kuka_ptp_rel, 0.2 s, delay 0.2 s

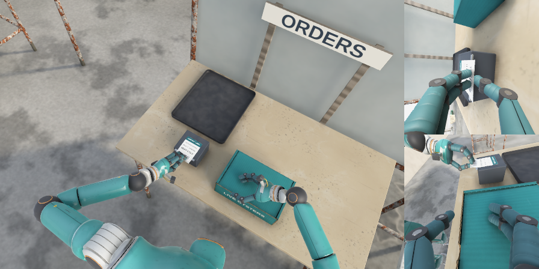R joints 60 36 -48 87 104 -60 43, 464 48 914, -11 81 -57, 99 5 -13, 62, tips 0 -40 146, 12 39 146, -12 39 146. L joints -5 63 -13 128 6 -29 59, 448 316 884, 89 -23 -40, -42 -1 -91, 1, tips 0 11 146, 12 -8 147, -12 -7 148. Torso joints 477. Base. Camera 8 -4 2031, 44 24 -86, 55 -84 5

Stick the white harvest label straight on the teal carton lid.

R: PTP_REL {A1 0.01, A2 0.01, A3 -0.01, A4 0.05, A5 -0.03, A6 0.02, A7 0.05}
R: GRIP(64.7)
L: PTP_REL {A1 0.03, A2 0.67, A3 0.45, A4 0.63, A5 0.63, A6 -0.49, A7 0.21}
L: GRIP(0.0)
L: SET_thumb({thumb_x 0.0, thumb_y -2.1, thumb_z -2.3})
L: SET_index({index_x 0.0, index_y 2.5, index_z -2.4})
L: SET_middle({middle_x 0.0, middle_y 8.0, middle_z -1.7})
